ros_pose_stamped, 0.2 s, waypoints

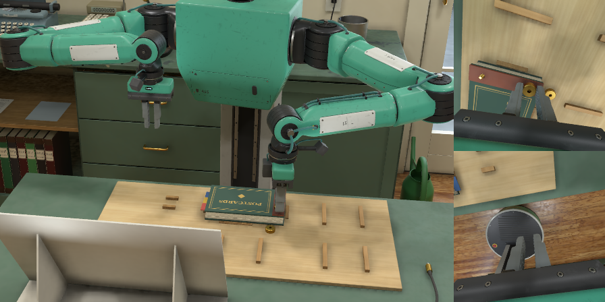R 381 -142 153, -1 0 -100, 18 -98 0, 15. L 518 235 57, 0 -1 -100, 96 26 0, 22. Base. Camera 1910 501 915, -86 -25 -45, -28 96 2
right_pose: {position: {x: 0.3814, y: -0.1416, z: 0.1533}, orientation: {x: 0.996, y: 0.089, z: -0.003, w: 0.001}}
right_gripper: {position: 0.0151}
left_pose: {position: {x: 0.5180, y: 0.2348, z: 0.0575}, orientation: {x: 0.606, y: 0.795, z: -0.004, w: 0.002}}
left_gripper: {position: 0.0217}
base: {forward: 0.0000, left: 0.0000, turn_left: 0.000}

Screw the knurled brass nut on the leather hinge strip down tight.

right_pose: {position: {x: 0.3813, y: -0.1416, z: 0.1532}, orientation: {x: 0.996, y: 0.089, z: -0.003, w: 0.000}}
left_pose: {position: {x: 0.5178, y: 0.2341, z: 0.0575}, orientation: {x: 0.786, y: 0.618, z: 0.001, w: 0.003}}
left_gripper: {position: 0.0000}
base: {forward: 0.0001, left: 0.0000, turn_left: 0.000}
